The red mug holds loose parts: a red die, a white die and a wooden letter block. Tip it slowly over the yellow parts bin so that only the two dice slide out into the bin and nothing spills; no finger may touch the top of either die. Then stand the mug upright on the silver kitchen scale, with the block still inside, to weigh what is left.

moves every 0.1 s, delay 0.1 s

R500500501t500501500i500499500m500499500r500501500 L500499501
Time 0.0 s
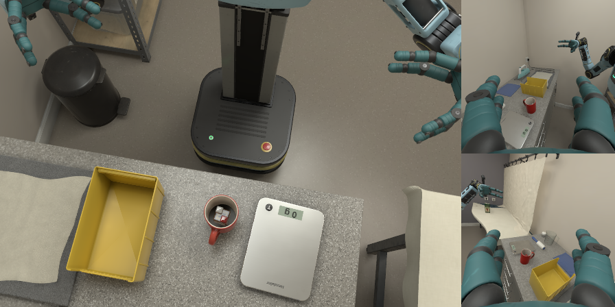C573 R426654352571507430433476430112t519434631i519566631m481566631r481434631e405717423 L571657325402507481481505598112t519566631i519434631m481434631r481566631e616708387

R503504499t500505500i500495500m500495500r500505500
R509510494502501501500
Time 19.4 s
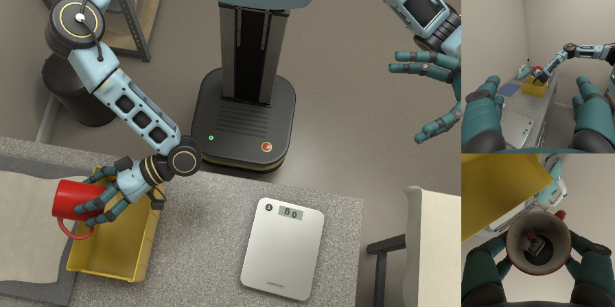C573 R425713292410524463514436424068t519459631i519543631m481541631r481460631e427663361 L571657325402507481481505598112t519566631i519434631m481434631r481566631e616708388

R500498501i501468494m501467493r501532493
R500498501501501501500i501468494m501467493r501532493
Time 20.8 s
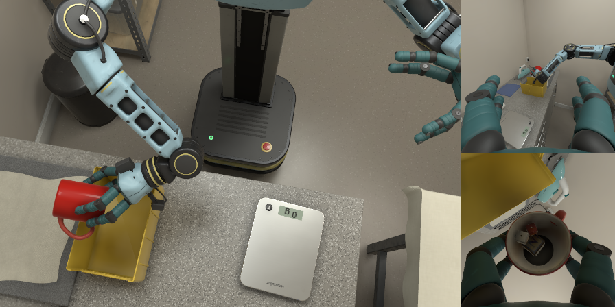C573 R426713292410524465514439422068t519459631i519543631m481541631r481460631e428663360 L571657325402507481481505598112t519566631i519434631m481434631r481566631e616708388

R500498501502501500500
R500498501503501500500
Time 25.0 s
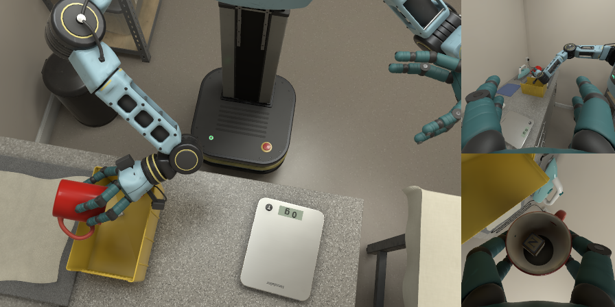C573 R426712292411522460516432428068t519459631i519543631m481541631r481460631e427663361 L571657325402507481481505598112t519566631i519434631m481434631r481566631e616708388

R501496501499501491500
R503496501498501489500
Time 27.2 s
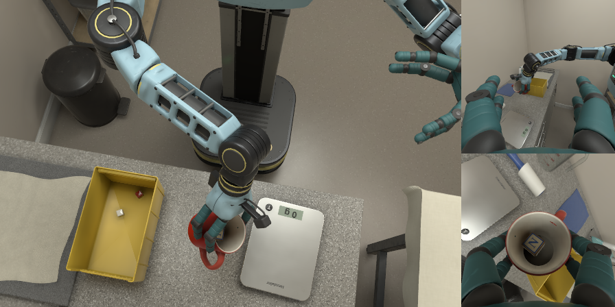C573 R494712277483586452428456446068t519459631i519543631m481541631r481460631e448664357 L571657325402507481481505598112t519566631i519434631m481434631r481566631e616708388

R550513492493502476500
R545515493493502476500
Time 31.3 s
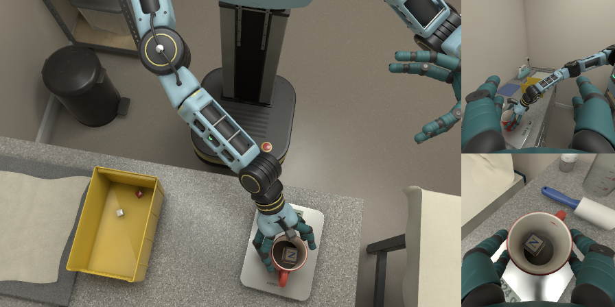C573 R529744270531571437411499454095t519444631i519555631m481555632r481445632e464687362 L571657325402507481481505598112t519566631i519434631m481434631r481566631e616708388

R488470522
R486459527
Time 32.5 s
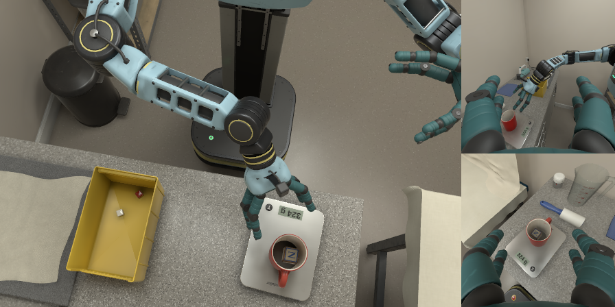C573 R522711285531571437411499454104t519440631i519560631m481560631r481439631e438673359 L571657325402507481481505598112t519566631i519434631m481434631r481566631e616708388

hold
hold
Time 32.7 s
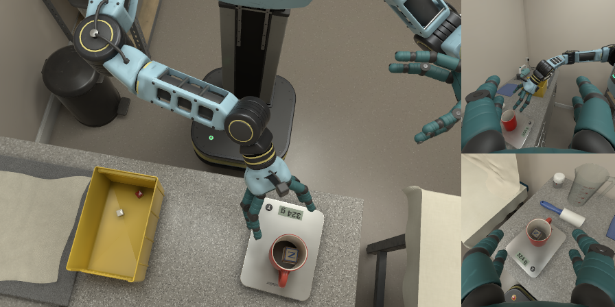C573 R522711285531571437411499454104t519440631i519560631m481560631r481439631e438673359 L571657325402507481481505598112t519566631i519434631m481434631r481566631e616708388

hold
hold
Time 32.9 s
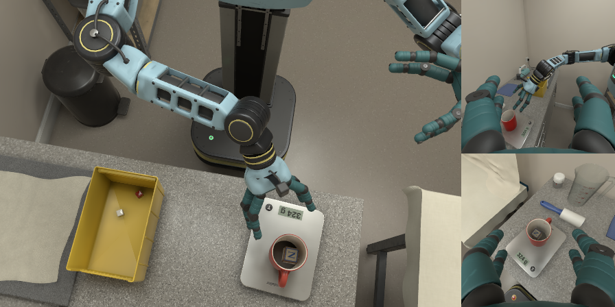C573 R522711285531571437411499454104t519440631i519560631m481560631r481439631e438673359 L571657325402507481481505598112t519566631i519434631m481434631r481566631e616708388

hold
hold
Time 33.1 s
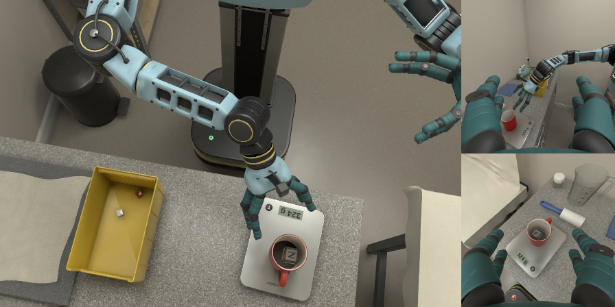C573 R522711285531571437411499454104t519440631i519560631m481560631r481439631e438673359 L571657325402507481481505598112t519566631i519434631m481434631r481566631e616708388

hold
hold
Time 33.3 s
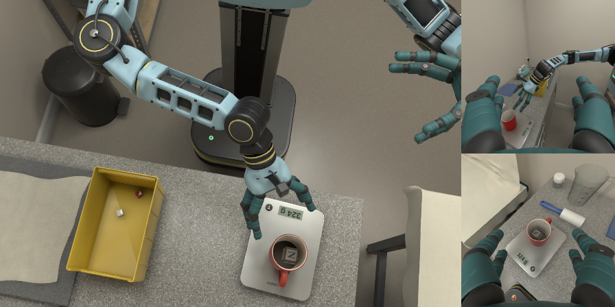C573 R522711285531571437411499454104t519440631i519560631m481560631r481439631e438673359 L571657325402507481481505598112t519566631i519434631m481434631r481566631e616708388

done
